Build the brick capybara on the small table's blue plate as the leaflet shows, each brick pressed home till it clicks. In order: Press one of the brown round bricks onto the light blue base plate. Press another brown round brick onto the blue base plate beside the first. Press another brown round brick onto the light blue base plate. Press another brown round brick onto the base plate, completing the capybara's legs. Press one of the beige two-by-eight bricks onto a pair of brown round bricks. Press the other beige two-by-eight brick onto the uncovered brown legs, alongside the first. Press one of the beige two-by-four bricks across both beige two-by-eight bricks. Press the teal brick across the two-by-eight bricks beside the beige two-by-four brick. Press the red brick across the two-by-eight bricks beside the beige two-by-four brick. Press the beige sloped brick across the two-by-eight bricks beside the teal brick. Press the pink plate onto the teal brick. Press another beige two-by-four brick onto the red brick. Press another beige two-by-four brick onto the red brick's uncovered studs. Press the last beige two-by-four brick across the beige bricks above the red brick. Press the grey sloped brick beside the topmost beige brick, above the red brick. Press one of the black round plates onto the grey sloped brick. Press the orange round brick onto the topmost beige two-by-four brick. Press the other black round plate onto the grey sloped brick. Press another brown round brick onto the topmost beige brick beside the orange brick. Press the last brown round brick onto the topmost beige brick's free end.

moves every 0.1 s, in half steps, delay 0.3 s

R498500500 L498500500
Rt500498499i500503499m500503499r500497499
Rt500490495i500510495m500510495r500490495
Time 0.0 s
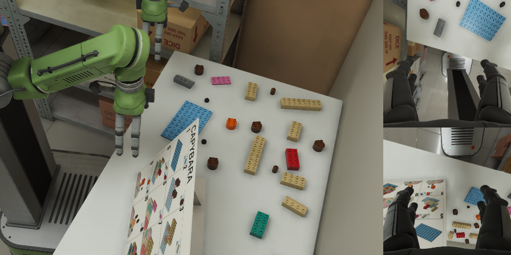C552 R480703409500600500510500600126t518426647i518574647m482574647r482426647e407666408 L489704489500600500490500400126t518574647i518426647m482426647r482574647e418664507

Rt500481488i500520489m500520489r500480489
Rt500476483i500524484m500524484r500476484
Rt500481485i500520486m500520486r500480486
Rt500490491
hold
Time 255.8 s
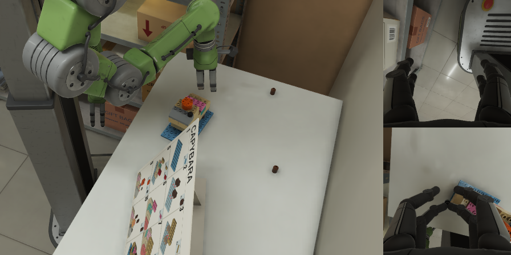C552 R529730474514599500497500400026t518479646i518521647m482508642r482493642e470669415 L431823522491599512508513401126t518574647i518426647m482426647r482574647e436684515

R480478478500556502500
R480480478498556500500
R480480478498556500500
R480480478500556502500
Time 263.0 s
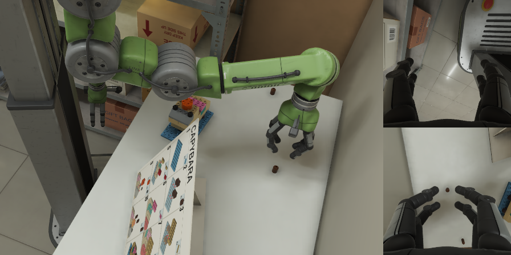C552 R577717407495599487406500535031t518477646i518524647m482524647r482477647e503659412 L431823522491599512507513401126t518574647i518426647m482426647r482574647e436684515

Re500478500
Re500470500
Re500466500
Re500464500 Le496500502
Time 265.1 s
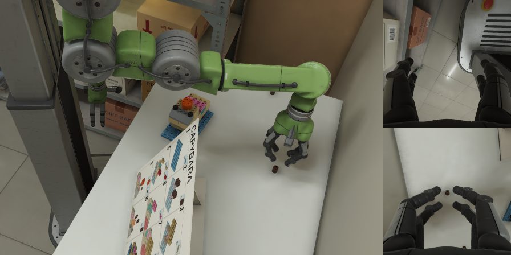C552 R576728407495599487406500535022t518481646i518519646m482519646r482482646e504652412 L431823522491599512508513401126t518574647i518426647m482426647r482574647e436684515

R498546500
R498540500
R498530500
R498516500
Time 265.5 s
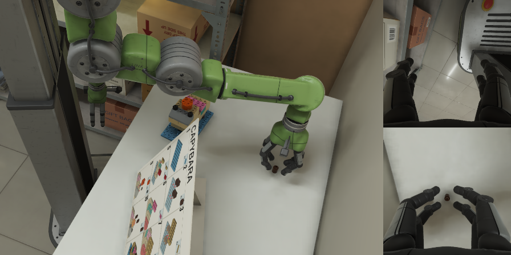C552 R576739407494599487406499535025t518479647i518521647m482521647r482479646e506656412 L431823522491599512508513401126t518574647i518426647m482426647r482574647e436684515

hold
hold
hold
hold
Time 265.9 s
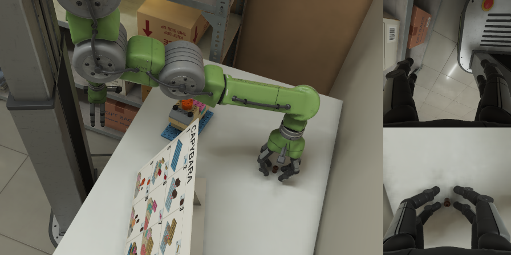C552 R576746407495599487406500535026t518479647i518521647m482521647r482479646e507658412 L431823522491599512507513401126t518574647i518426647m482426647r482574647e436684515

Rm500491500r500509500
Rm500485495r500515495
Rm500485495r500515495
Rm500485494r500515494
Rm500485493r500515493
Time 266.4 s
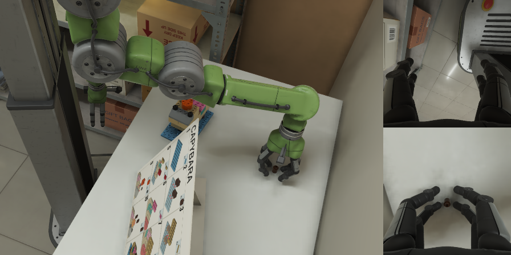C552 R576746407495599487406500535026t518479647i518521647m482517647r482482647e507658412 L431823522491599512507513401126t518574647i518426647m482426647r482574647e436684515

Rm500486493r500514493
Rm500486493
hold
hold
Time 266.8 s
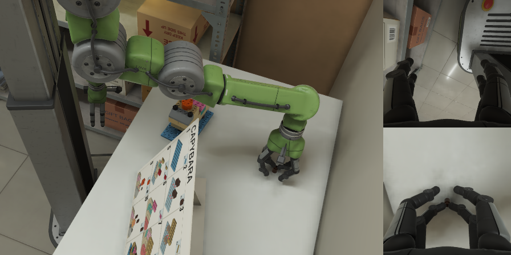C552 R576746407495599487406500535026t518479647i518521647m482510644r482490644e507658412 L431823522491599512508513401126t518574647i518426647m482426647r482574647e436684515

R498484500
R498462500
R500434500
R500416500
R500406500
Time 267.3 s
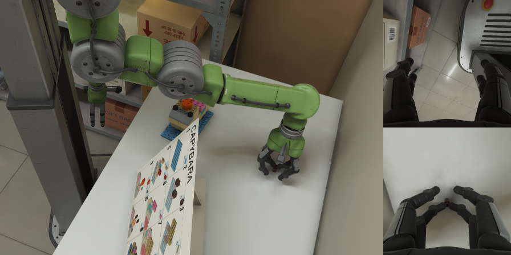C552 R576745407495599487406500535026t518479647i518521647m482510644r482490644e506658412 L431823522491599512507513401126t518574647i518426647m482426647r482574647e436684515

R498410498e494458500
R498432498
R500454500
R500478500
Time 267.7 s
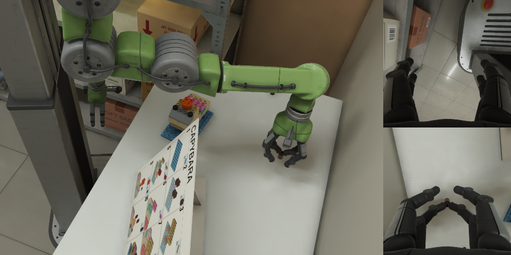C552 R576725407496599487406501535026t518479647i518521647m482510644r482490644e503653412 L431823522491599512508513401126t518574647i518426647m482426647r482574647e436684515

R500492500
hold
hold
R488492508500494500500
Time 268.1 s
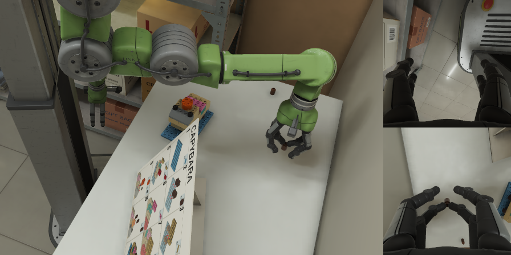C552 R576717407495599487406500535026t518479647i518521647m482510644r482490644e503647412 L431823522491599512507513401126t518574647i518426647m482426647r482574647e437684515

R474484518500486500500e470504506
R456480530500470500500e450518507
R444482539500452500500e434528507
R436486543500444500500e428530505
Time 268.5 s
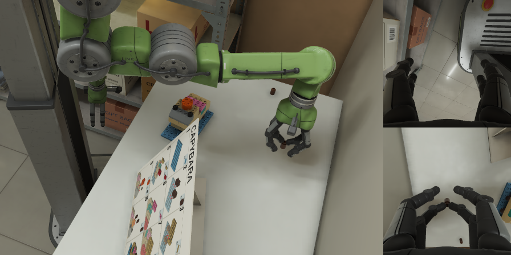C552 R575716409495599487405500532026t518479647i518521647m482510644r482490644e502647412 L431823522491599512507513401126t518574647i518426647m482426647r482574647e437684515

R433488545500442502500e430530501
R435490545500442502500e434530499
R437492545500442502500e436528495 Le504500498
R437492545500442502500e438520491
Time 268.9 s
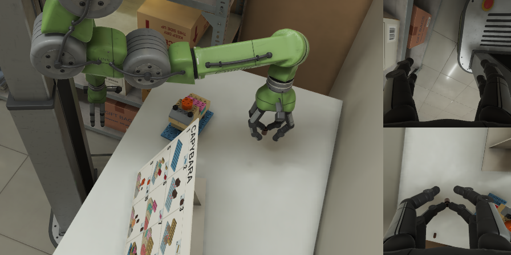C552 R563712417501599486400500497026t518479647i518521647m482510644r482490644e488652413 L431823522491599512508513401126t518574647i518426647m482426647r482574647e436684515

R435492545502442502500e440514487
R436492543502442502500e444508483
R435492545500442502500e448502479
R435494545500442502500e454506477
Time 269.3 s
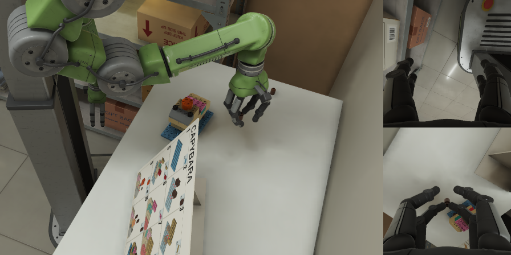C552 R549710427507599487411500454026t518479647i518521647m482510644r482490644e474658412 L431823522491599512508513401126t518574647i518426647m482426647r482574647e436684515

R437498545500442502500e460512476
R440506543500444502500e468522474
R446512539502446502500e474522474 Le506500498
R464520526502458502500e482516480
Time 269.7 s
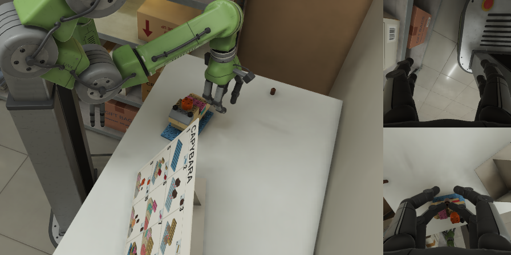C552 R535708437512599491440500420026t518479647i518521647m482510644r482490644e462659408 L431823522491599512507513401126t518574647i518426647m482426647r482574647e436684515

R482524512500472502500e490514490
R494516504500486502500
R500504502502496500500
hold
